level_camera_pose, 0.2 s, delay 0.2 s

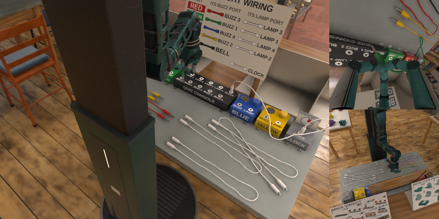R 83 642 914, -23 91 34, -65 -40 64, 0, tips 0 -6 136, 8 5 139, -6 3 137. Base. Camera 781, 0 70 71, 100 -1 0
R521660479477591534435460564000t500500500i500500500m500500500 B500500500

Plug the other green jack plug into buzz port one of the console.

R522660479472588539439453563019t500517486i473484469m524486474 B500500499
